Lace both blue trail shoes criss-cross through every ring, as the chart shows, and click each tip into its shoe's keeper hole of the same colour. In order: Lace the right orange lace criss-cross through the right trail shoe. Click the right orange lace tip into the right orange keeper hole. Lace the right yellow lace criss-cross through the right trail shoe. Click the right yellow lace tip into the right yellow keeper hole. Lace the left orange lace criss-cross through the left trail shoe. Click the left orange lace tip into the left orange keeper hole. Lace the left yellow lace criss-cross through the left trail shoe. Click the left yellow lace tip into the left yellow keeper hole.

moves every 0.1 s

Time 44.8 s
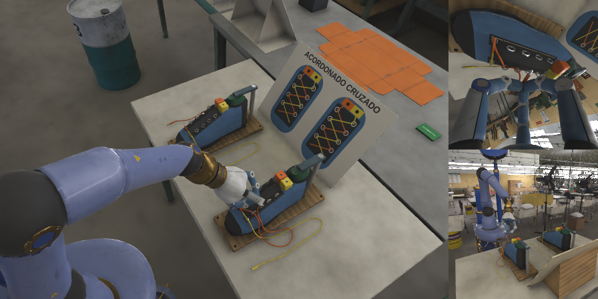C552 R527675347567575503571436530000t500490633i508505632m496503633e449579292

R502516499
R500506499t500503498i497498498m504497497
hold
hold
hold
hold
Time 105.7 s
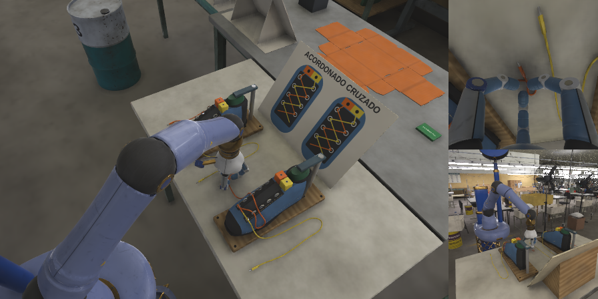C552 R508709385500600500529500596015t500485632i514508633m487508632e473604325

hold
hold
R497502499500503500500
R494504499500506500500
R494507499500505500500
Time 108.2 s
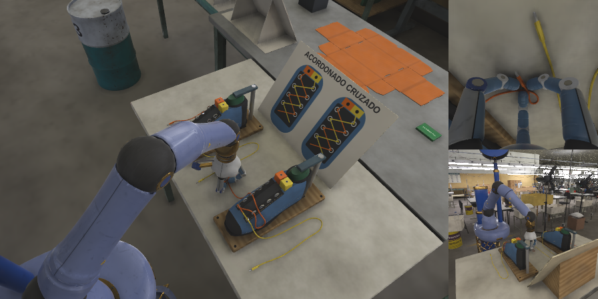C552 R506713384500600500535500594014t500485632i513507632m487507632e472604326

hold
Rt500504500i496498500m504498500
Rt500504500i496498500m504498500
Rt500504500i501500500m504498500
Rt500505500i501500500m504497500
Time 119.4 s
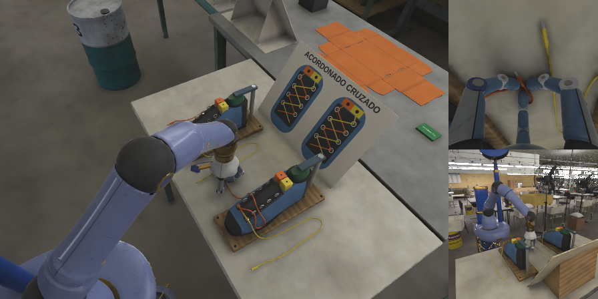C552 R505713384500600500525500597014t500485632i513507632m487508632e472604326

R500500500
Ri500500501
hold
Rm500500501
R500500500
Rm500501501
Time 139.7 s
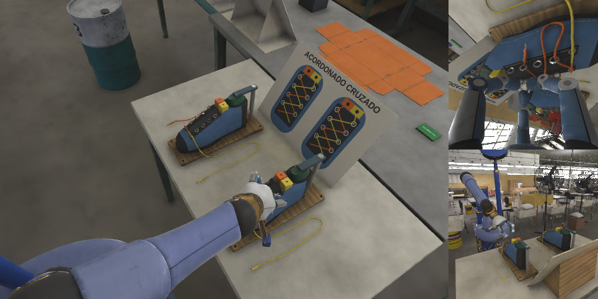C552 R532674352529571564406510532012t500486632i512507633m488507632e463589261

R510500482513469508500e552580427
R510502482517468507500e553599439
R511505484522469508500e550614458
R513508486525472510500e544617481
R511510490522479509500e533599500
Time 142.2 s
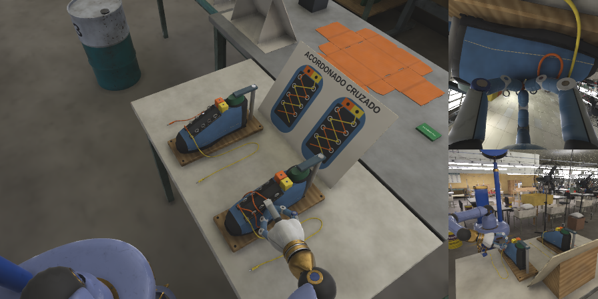C552 R536685347475537589404481481007t500489633i510506632m489506631e492658236

Rt500498500i501501500
Rt500498500i501501500m503498501
hold
Rm502499502
Rm502499503
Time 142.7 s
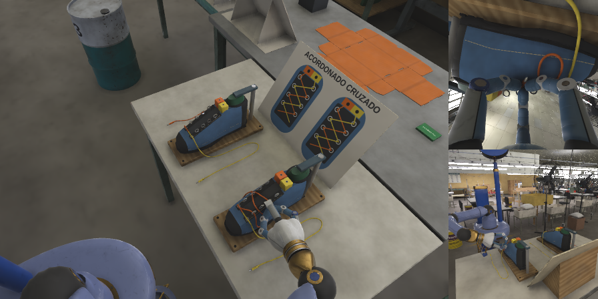C552 R536685347475537589404481481005t500488633i510506632m494504629e492658236

hold
Rm501499503
Rm501499503
hold
Rm501500504
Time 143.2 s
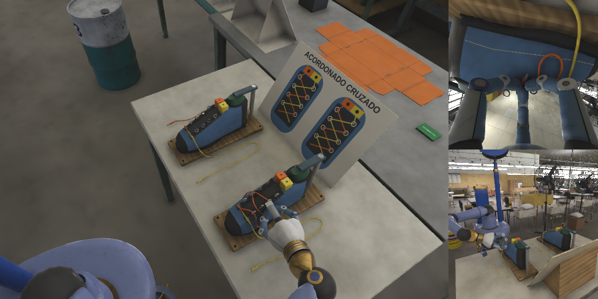C552 R536685347475538589404481481003t500487633i510506632m497501629e492658236

Ri501500501m501500504
hold
Rm501500504
Rm501500504
Rt500503498i497498498m499501502
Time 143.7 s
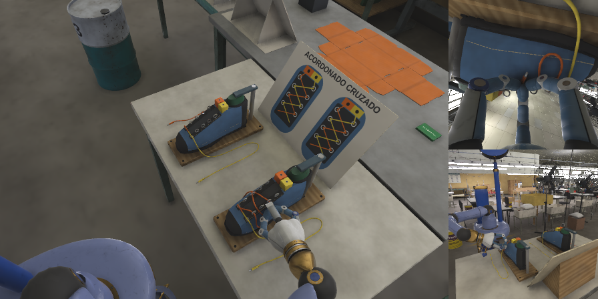C552 R536685347475538589404481481002t500487633i511507632m501499629e492658236

Rt500505497i495497497m500500501
hold
Ri495497497m500500501
Rt500505497i494497497m501500500
Rt500506497i494496496m502499500
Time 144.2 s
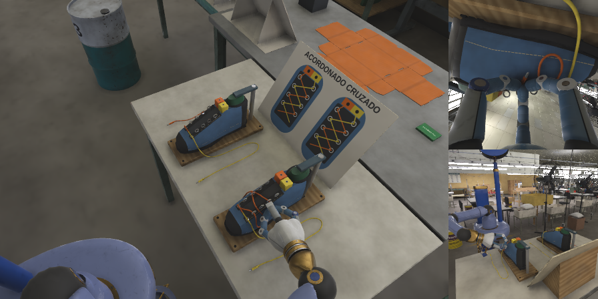C552 R536685347475538589404481481001t500488632i510506632m500500628e492658236

Ri493496496
Rt500506497m502499500
hold
R499500501
R502498497
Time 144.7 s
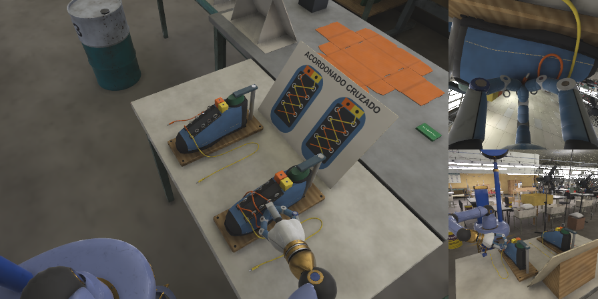C552 R537685347475538589404481481000t500489632i510507632m500500629e492658236

R505496492t500500501i499499501m497502504
R507492488t500499500i496497500m500500503
R507485485m500500503
R507475483i495496499
R507467481499501501500i494496498m497502501
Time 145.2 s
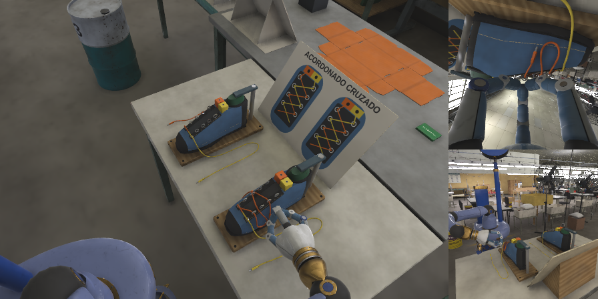C552 R540677340475538589404481481001t500486634i509506635m499499632e491655235

R505475487498502501500t500504498i496497496m499501499
R502488495499501501500t500506497i493495494m503500497
R500498500t500508495i492494492m506498495
hold
R500500500t500503498i497497497m501500499
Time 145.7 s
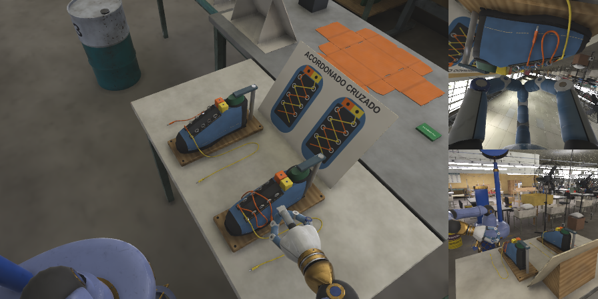C552 R541672337475539589404479482000t500489633i508506633m498500631e490651234

Rt500502499
Ri498497497m500500499
hold
hold
Rt500501499i498497498
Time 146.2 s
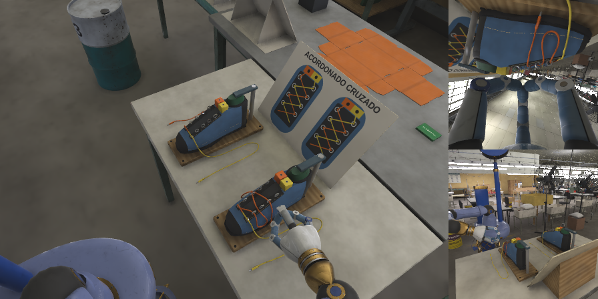C552 R541672337475539589404479482001t500488633i508506633m497501631e490651234

Rt500500499i500499498m496502500
Rt500498499i504501499m492505501
Rt500497500i505502500m490506502
hold
Ri502501501
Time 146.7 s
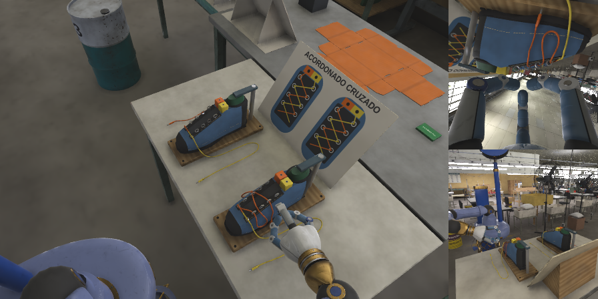C552 R541672337475539589404479482013t500485633i513507633m487506633e490651234

R499500501501499498500m499501500
R498502502503495495500
R497505504505490491500t500501500i499500500m501500500
R495507507508487487500e510525511
R495507508510486486500e509533513
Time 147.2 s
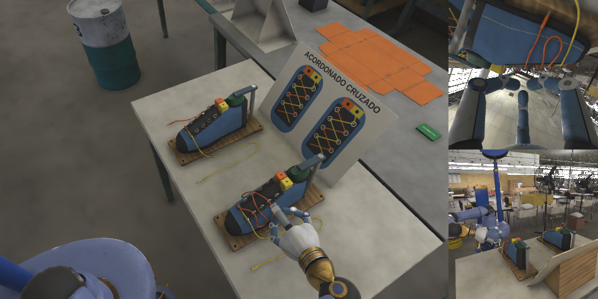C552 R539674339468535588406496467013t500486633i513508633m488507633e492657237

R495506506509488488500e508532513
R497504504506492492500e504526510
hold
R500501501
hold
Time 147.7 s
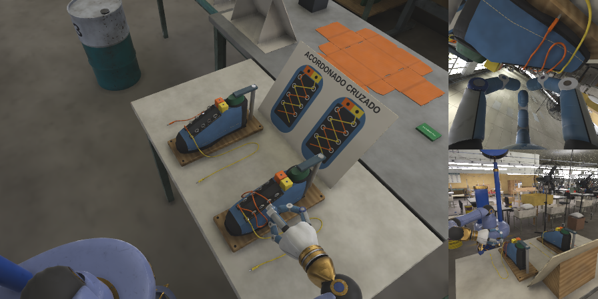C552 R538675341463532587409508458012t500486633i512507633m488507633e494667241

hold
hold
R501507500498502498500
R502516501496505497500
R502520503495506497500
R501519505496504498500
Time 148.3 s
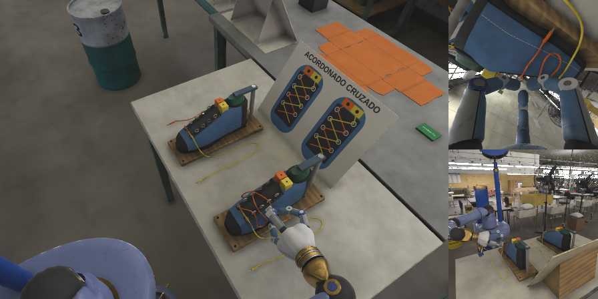C552 R539681341468537587408509463012t500486633i512508633m488507633e493668239

R500517507497502499500
R500514508
R500508506
hold
hold
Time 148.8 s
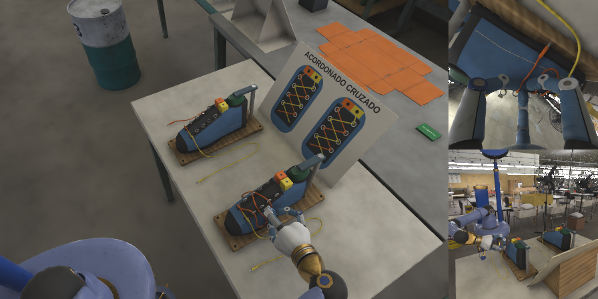C552 R539687344470539587407509464012t500486633i512508633m488507633e493669240

hold
R499500501
R499501502
R499502503
R499502504
R498501504
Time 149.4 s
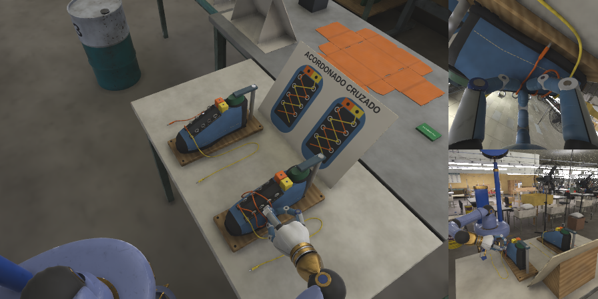C552 R538688345470539587407509464012t500486633i512508633m488507633e494669240

R498501504
R498502504
R499502504
R500500500
Ri500499500
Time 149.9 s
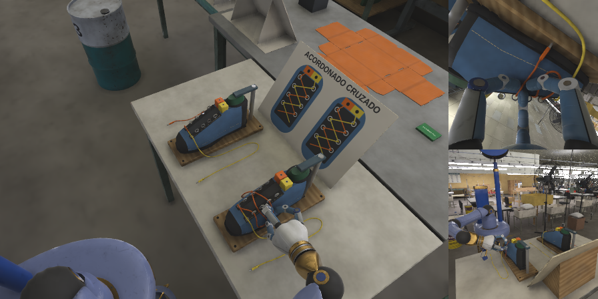C552 R538688346470539587407509464012t500486633i512507632m488507632e494669240

hold
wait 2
Rm499501501
R500500500501500500500
R500500501503499501500
R500501501504497503500
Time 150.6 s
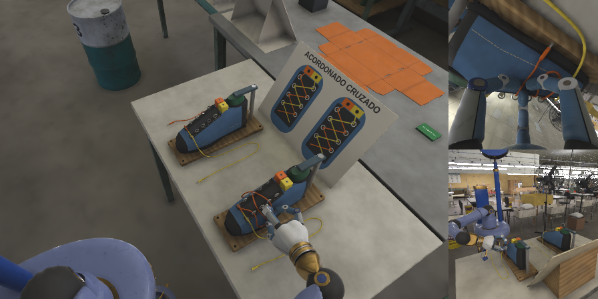C552 R538688346469537588407509463011t500486633i512507632m488507632e494670241

hold
R500500501501499501500
R499500501501500500500m499501502
hold
Ri500501501
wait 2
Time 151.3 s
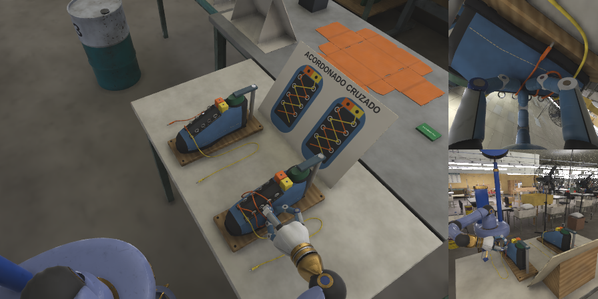C552 R538688346467534588408508462011t500486633i512506632m488507632e494672242

R500501501499497501500i500501500
R501500502498494502500
hold
hold
hold
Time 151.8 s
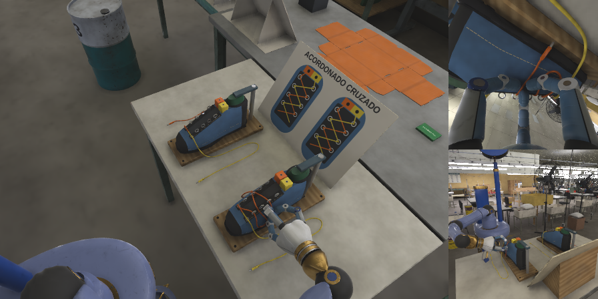C552 R538688346461535585410506457012t500486633i512507632m489508633e496671245

R499501501m498500501
hold
hold
Rm498500502
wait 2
R499501501503501501500
R499501501505502501500e496516498
R500501501504502501500
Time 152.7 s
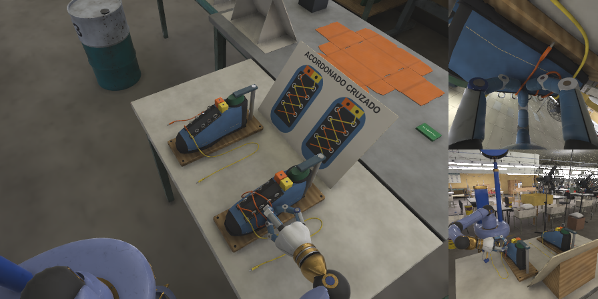C552 R538688346462531587409507459012t500486633i512507632m488507633e495674245

R500500501m498500502
hold
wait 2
R500500502503498502500e501508506
R500500502505497503500e502516511
R500501502
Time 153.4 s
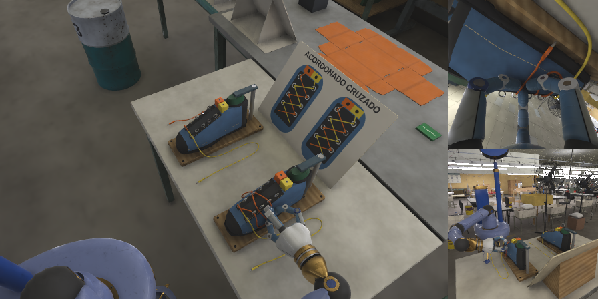C552 R538688346460526588410506457012t500486633i512507632m488507633e495679246

R499501502501499501500
Ri501500501
hold
Ri501500501m499501501
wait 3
Rt500503500i499499501m502499500
Rt500505500i497498501m505498500
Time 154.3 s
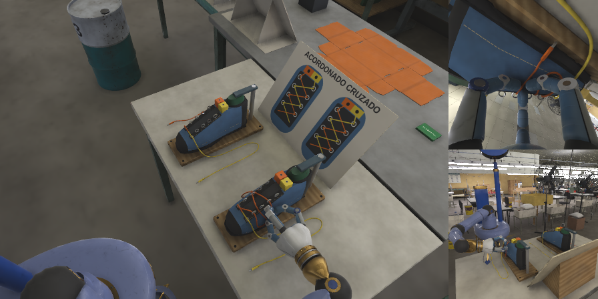C552 R538688346459525588410506457010t500488633i511507632m488506633e495680247

Rt500505500
Rt500505500i496498501m505498500
Rt500505500i496498500m505498500
Rt500505500i496498500m504498500
Rt500506500i496497500m505497500
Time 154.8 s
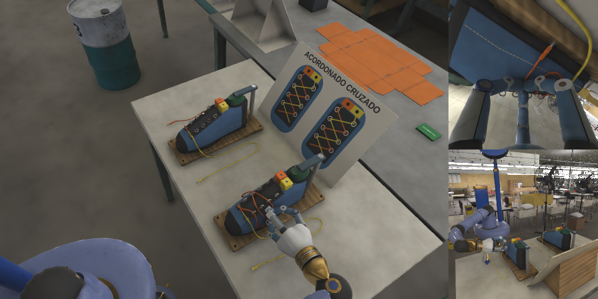C552 R538688346459525588410506457001t500493634i508505634m492505634e495680247

Rt500500499i499499499
Rt500503498i498498498m502498498
Rt500506496i494496496m506496496
Rt500508495i492495494m508495494
Rt500509495i491494493m509494493
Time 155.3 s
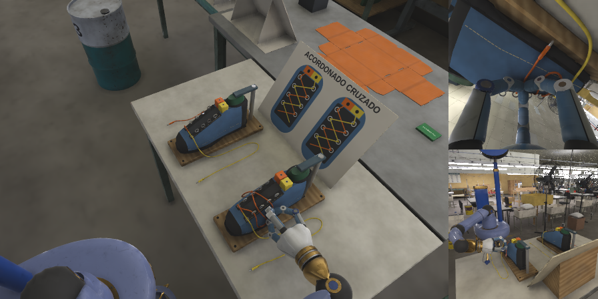C552 R538688346459525588410506457000t500494634i508505633m493505633e495680247

hold
Rt500508495
hold
hold
hold
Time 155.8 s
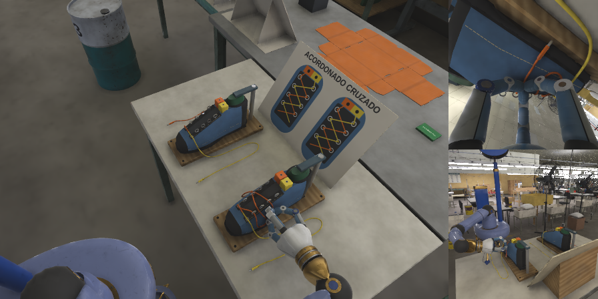C552 R538688346459525588410506457000t500494634i507505633m493505633e495680247

R500499499
R502497495
R503495492e500500499
R504495491e499500499
R503497494
